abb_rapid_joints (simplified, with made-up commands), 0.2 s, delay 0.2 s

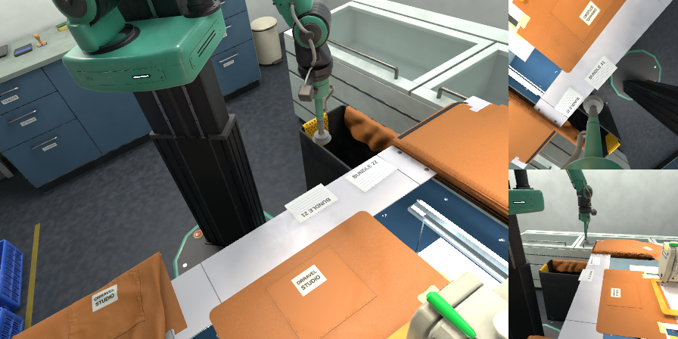R joints -91 38 32 80 -1 29 92, 52 449 188, 1 1 -100, 0 -100 -1, 40. Torso joints 936. Camera 668 553 725, -65 -32 -69, -25 95 -20
MoveAbsJ [-91.2,38.4,32.0,80.3,-0.6,28.7,91.6], v10, fine, tool0;
g_MoveTo 40.0;
Set_torso [936.3];

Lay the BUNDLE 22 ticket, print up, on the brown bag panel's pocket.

MoveAbsJ [-94.5,57.6,27.6,62.8,-0.8,30.4,95.2], v400, fine, tool0;
